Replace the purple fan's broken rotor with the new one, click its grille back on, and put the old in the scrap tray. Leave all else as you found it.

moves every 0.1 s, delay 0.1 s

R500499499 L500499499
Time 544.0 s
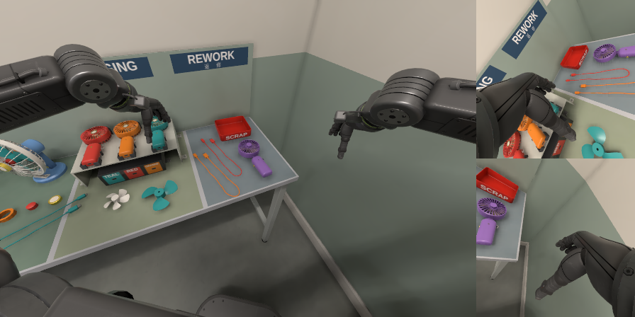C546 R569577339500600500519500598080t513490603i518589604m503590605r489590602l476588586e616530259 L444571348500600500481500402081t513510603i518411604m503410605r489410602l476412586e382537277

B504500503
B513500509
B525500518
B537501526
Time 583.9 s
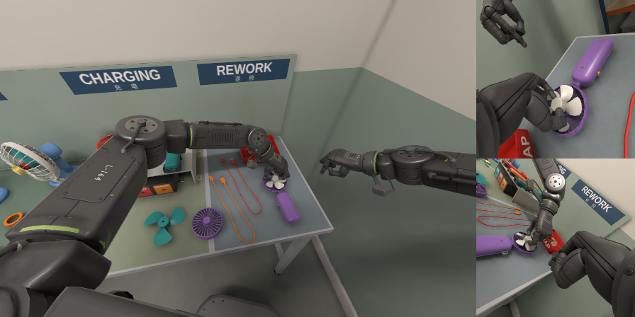C546 R568604336477595522432468566000t518537568i515540604m505536562r492533556l481533550e620534252 L535626345500600500401500515011t514478591i515446592m505462553r492465547l482465543e448561320

hold
L499504499
L499510499
L499514499
L499515499
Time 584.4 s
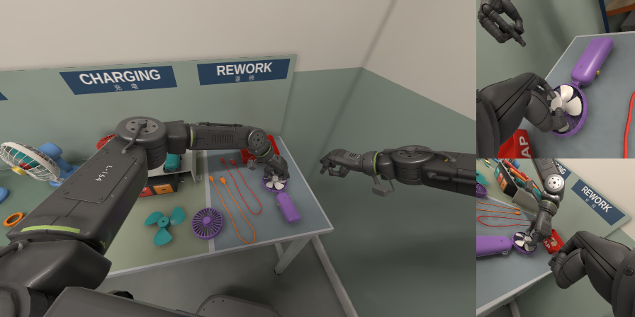C546 R568604336477595522432468566000t518537568i515540604m505536562r492533556l481533550e620534253 L535627345500600500401500515011t514478590i515445592m505462553r492465547l482465543e448562320

L499515499
hold
hold
hold
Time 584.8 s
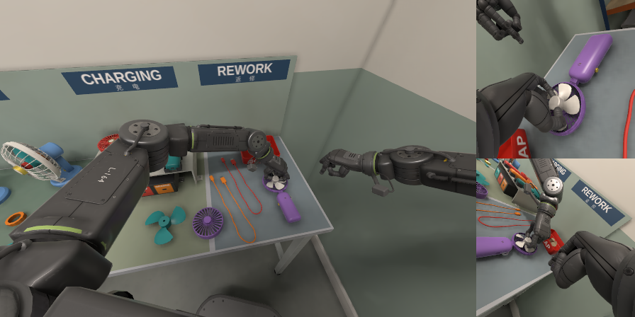C545 R568604336477595523432468565000t518537568i515540604m505536562r492533556l481533550e620534254 L535628346500600501401500515011t514477588i515444591m505462553r492465547l482465543e449563321

L499505499t501496499i501507498
L499499499t500500501i500501500
L499494499t500501500i500499500e500494501
L500490499t500502500i500498500e501492501
L499483498t499503500i500498500e499489501
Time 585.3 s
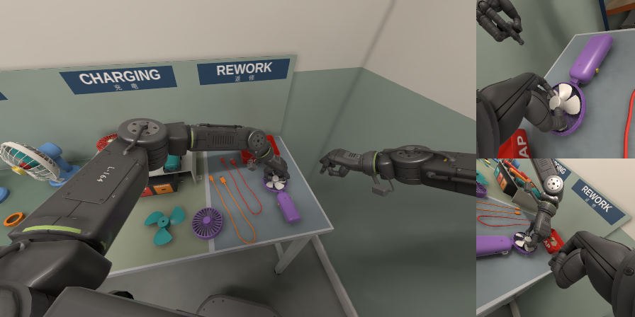C546 R568605336476595522432468566000t518537568i515540604m505536562r492533556l481533550e620534252 L534627345500600500401500515013t514478589i515442591m505462553r492465547l482465543e448561320

L496477496t499503500i500497500e495488501
L484478488500503500500t499506501i499494500m500501503r500501502l500501503e482487500
L469481479500506500500m500500505r500501505e466486498
L456488470500509500500t500504501i498496500m500500505l500502505e454490495
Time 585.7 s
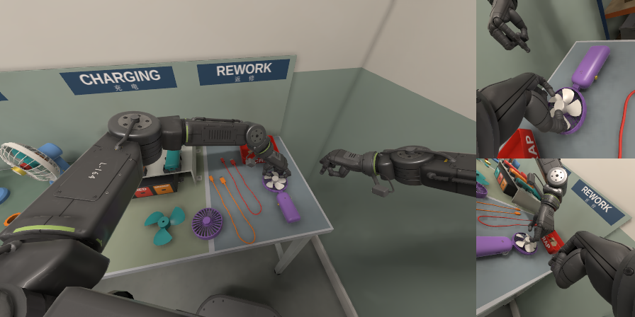C546 R568605336476595522432467566000t518537568i515540604m505536562r492533556l481533550e620534253 L531621343500600501402500517021t513484589i514437591m505463555r492466549l482466545e442557320

L448494464499510500500m500500505l500500503e446492491
L444498461499511500500t500501501m500501504r500500502l500500502e444495487
L443500460499511500500m500501504r500500503l501500503
L443500460499511500500
